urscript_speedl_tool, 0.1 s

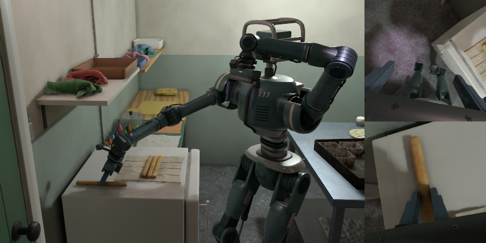R -352 751 1413, -47 88 3, 7 1 100, 22. L 208 340 1241, -14 99 -10, -59 0 81, 110. Base. Camera 773, 0 32 95, 100 0 0

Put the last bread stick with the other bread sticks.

speedl(in_tool([0.000, 0.000, 0.000, 0.00, 0.00, 0.00]), a=5) # right
rq_move(214) # right
speedl(in_tool([0.000, 0.000, 0.000, 0.00, 0.00, 0.00]), a=5) # left
rq_move(0) # left
set_base([0.000, 0.000, 0.00])
